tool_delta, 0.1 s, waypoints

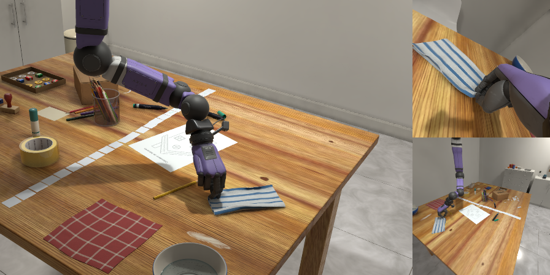R 61 710 1037, 2 100 -4, 39 -4 -92, 0, tips 16 44 119, 23 57 122, 7 55 121, -8 29 64, -16 31 57. Base. Camera 727, 3 46 89, 100 -6 0

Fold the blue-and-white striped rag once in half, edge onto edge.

R500501500500500499502t499495502i500502501m500504501r499501504l500500502
